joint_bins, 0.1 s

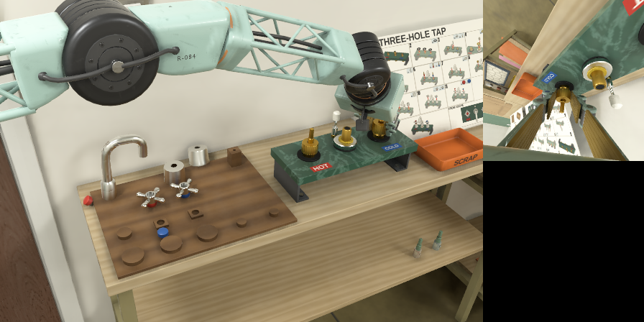R joints -4 82 28 35 36 -52, 1327 208 115, 57 38 -73, -56 83 0, 38. Torso joints 212. Camera 588 -576 720, 35 74 -57, 91 -42 1

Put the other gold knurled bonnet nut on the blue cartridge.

125 123 140 116 114 149 38 128
